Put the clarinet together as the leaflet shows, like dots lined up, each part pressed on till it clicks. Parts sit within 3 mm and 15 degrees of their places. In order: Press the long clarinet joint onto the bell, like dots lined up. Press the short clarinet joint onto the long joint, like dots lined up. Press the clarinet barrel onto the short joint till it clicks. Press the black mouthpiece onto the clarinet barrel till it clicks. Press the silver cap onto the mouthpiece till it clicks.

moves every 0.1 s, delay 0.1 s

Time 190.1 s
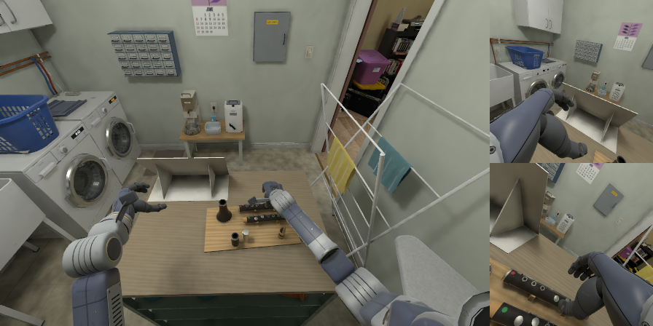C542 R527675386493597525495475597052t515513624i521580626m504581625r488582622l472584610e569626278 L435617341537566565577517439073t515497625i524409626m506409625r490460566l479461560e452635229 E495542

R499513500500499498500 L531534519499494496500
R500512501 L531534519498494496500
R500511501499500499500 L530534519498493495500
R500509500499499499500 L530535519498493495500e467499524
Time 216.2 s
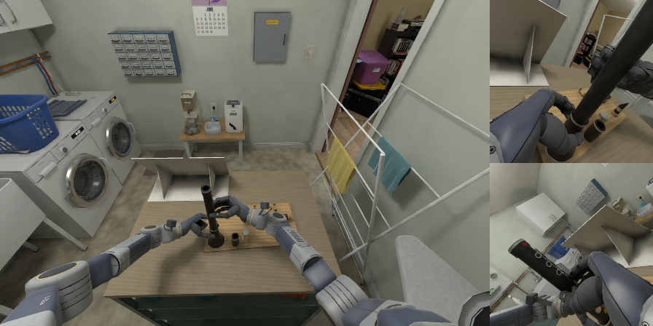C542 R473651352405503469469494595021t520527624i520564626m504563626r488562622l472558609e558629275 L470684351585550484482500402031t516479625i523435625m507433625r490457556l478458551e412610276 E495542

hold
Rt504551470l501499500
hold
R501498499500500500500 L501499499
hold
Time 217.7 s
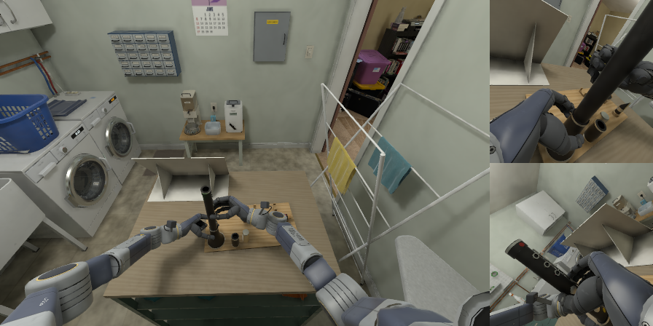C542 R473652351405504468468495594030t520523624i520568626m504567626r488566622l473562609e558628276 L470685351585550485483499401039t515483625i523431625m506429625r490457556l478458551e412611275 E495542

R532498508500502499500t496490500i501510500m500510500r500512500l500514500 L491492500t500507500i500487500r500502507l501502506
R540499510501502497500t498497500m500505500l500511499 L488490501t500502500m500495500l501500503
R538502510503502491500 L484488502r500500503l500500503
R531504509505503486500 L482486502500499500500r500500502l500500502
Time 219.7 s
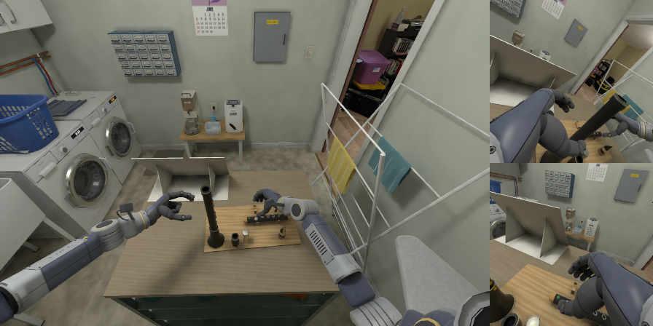C542 R517666367452587507487485598052t515513625i521581626m504581625r487581622l472583609e574630265 L454639348593535511511501401063t515492624i523414626m506415625r490460566l478461560e384594250 E495542

R514508504505505484500 L501473494500493496500
R514509504506505484500 L503474495500494496500
R514513504506505483500 L507477496500495497500
R514519504505504483500 L511482498500496497500
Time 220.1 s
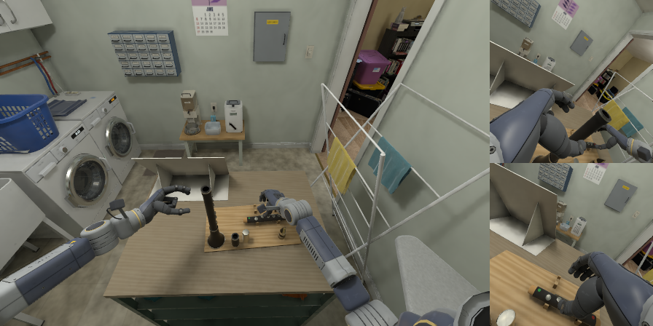C542 R524670370475595517490480598052t515513625i521581626m504581625r487581622l472583609e571631264 L454628346593529520521500402063t515492624i523414626m506415625r490460566l478461560e382591243 E495542

R511529503504503487500 L514490500501497498500
R508536502503502491500 L514496502501498499500
R504532500502501495500 L512499502
R502521499 L509500501
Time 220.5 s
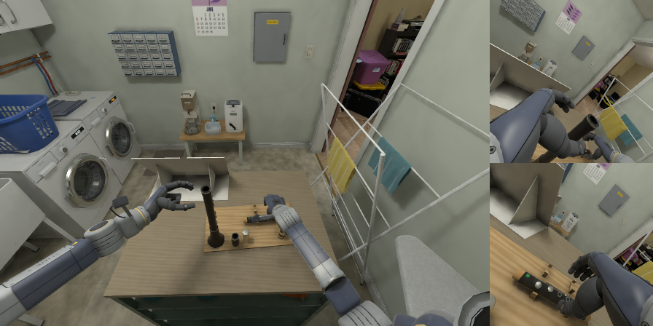C542 R529682372496597523490476597052t515513625i521581626m504581625r487581622l472583609e567632263 L459623347593526525526500403063t515492624i523414626m506415625r490460566l478461560e382592243 E495542

R501510499 L505500500
R501503499
L501500498
hold
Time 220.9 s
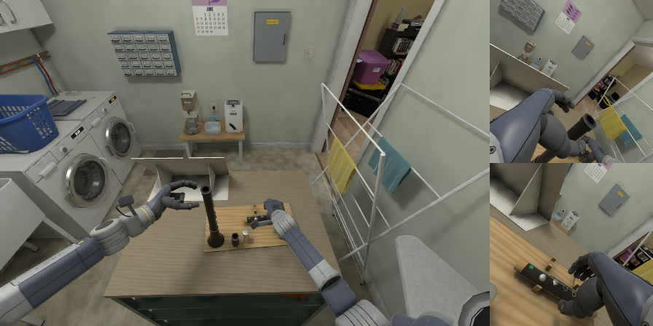C542 R529689372497597524490476597052t515513625i521581626m504581625r487581622l472583609e566632264 L461623348593526525526500403063t515492624i523414626m506415625r490460566l478461560e383594244 E495542

hold
R501499499
hold
L501499499
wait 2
R500510500500501500500t500505500i500495500m500495500r500495500l500494500 L510502502500499500500t500494500i500504500m500505500
R500520501 L519504505499499499500
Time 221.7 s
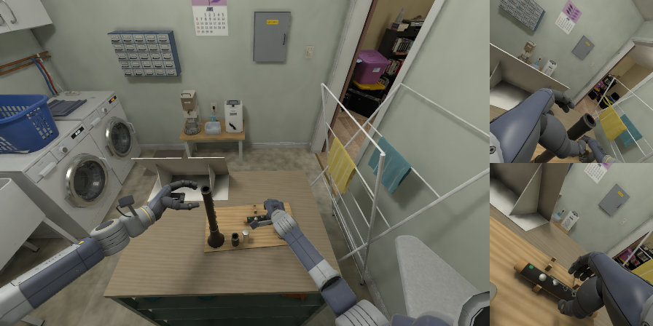C542 R529688372497597524490476597052t515513625i521581626m504581625r487581622l472583609e566632264 L462623347593526525526500403063t515492624i523414626m506415625r490460566l478461560e383594244 E495542

R501522503t500505500i500495500m500495500r500495500l500494500 L522505506i500504500m500505500
R501518504t500505500i500494500m500495500r500494500l500494500 L518505505t500495500i500505500m500505500
R500510502t500504500i500494500m500495500l500494500 L511502502m500505500
Rt500505500i500494500m500495500r500494500l500495500 Lt500496500i500505500m500505500
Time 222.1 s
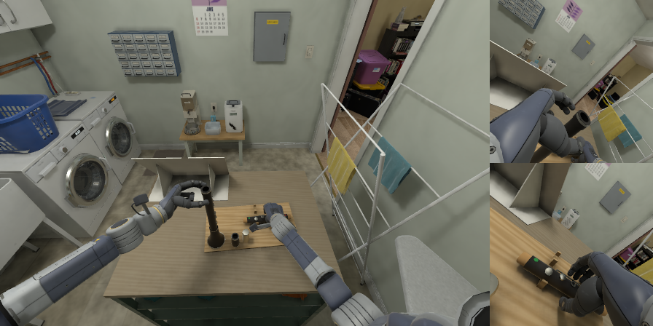C542 R529697373497597524491476597040t515519625i521574626m504574625r487574622l472575609e565631267 L469625350593526525527499404051t515486624i523419626m506421625r490460566l478461560e386598248 E495542

Rt500505500i500494500m500495500r500494500l500495500 Lt500496500i500505500m500505500
R500499498t500506500i500494500m500495500r500494500l500495500 Lt500496500i500505500m500505500
Rt500506500i500494500m500495500r500494500l500495500 Li500506500m500505500
R501500499t500506499i500498499m500495500r500499500l500495500 L501500499t500497500i500506500m500505500
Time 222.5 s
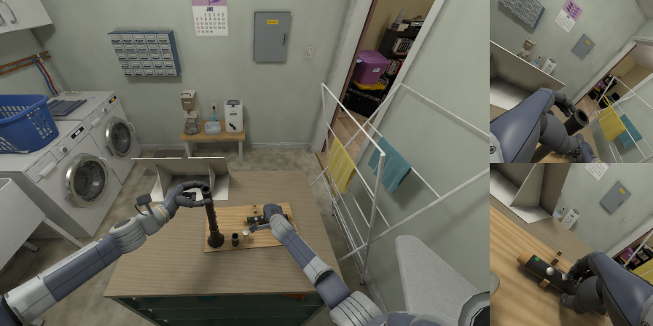C542 R529698373497597524491476597027t515525625i521567626m504568625r487567622l472568609e564631267 L470625350593526526527499404040t515481624i523426626m506427625r490460566l478461560e387599249 E495542

Ri500497499m500499500r500498499l500495500 Lt500496500i500506500m500505500
Rt501512497i500493498m500499499r500497499 Li500506500m500505500
Rt501519494i500490497m500497498l501499500 Lt499496500i500506500m500505500
Rt501521494i500489497m500496498l501499500 Lt499496500i500506500m500505500
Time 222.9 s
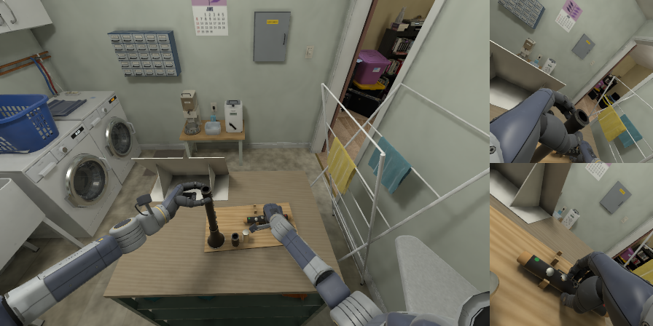C542 R529698373497597524491476597024t515526625i521565625m504566625r487566622l472564609e564631267 L470625350593526526527499404029t516477624i523433626m506434625r490460566l478461560e387599248 E495542

Rm500495498r501496499 Lt500499500i500502499m500501500
R501500499500500500500 Lt501492498i500504498m500503498r500500499l501500499
Ri499489497 L501499499501499500500t501485496i499507497m500505497r500500497l501500497
Lt502481495i499509497m499508497
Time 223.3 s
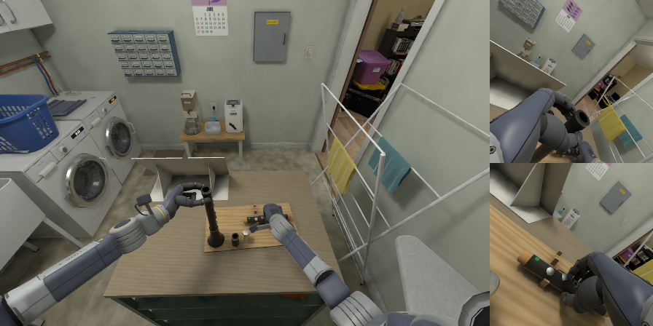C542 R529698373498597524491476597023t515527625i521565625m504566625r488566622l472565609e564631267 L470625350593526526527499404026t515477624i524436625m506436625r490460566l478461559e387599249 E495542

L501499499500501500500r500500497l501500497
Li499510498m499509497r500500497l501499497
hold
Lr500500497l500500498
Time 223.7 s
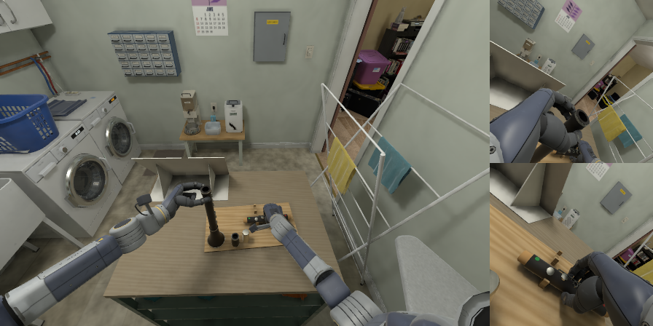C542 R529698373498597524490476597023t515527625i521565625m504566625r488565622l472565609e565631268 L470625350593526525526499404024t515475624i523436625m506436625r490460562l479461556e387599249 E495542

Li499509497m500508497l500500498
R501498499t502525491i500486496m500494498 Lt502479494i499510496m500509496r500499497l500500498
R501490499t504541481i499477491m501490496r500494498l500497499e505499500 Lt502477493i499511496m500510496l500499498
R501479498t507551470i499470487m501486494r500492497l500496499e507499498 Lt502476492m499511495
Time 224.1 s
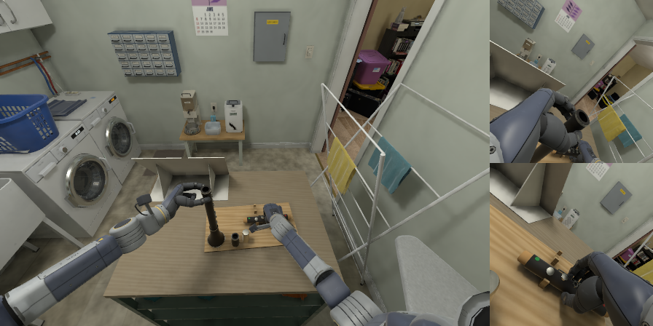C542 R529698373498597524491476597023t515527625i521565626m504566625r488565622l472565609e565631267 L470625350593526525526499404023t515475624i523437625m506436625r490460559l479460553e387599249 E495542

R500468498500500502500t507551470i499469486m501485494r500491497e507500496 Lt502473491i498512496m499512495r499499498l500499499
R497463497500500504500t506551469i500468485e507500496 Ll500499499
R494459497499499507500i499467485m500485494r501493498 L500500498t502474492r500499499
R492456496498498510500 Lt502475492r500498499l500499500
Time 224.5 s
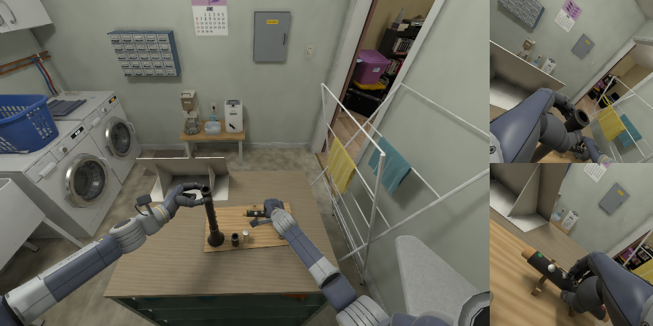C542 R528686373495597524492476597021t518529624i521566626m504565625r487563621l472561608e567631265 L470625350593526525526499404023t515474624i523437625m506436625r490458556l478459551e387599248 E495542

R490452495497497513500 L500501499t502477493i499511497m499511496
R488451494496496515500 Lt502479494i499510497m499510497
R487450493496496516500 Lt501480494m500509496
R486450493497496516500 Lt501481495i499509497m500509497
